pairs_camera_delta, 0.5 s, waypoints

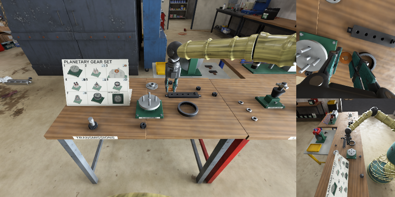R 139 -67 805, 0 77 64, 100 2 -3, 32. Base. Camera 1448, 0 -77 -64

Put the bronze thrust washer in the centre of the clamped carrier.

position x=-130 y=+27 z=-47 rotation rx=+0.1 ry=-2.3 rz=-1.7 grip=-9 | base forward=+0 left=+0 turn_left=+0.0
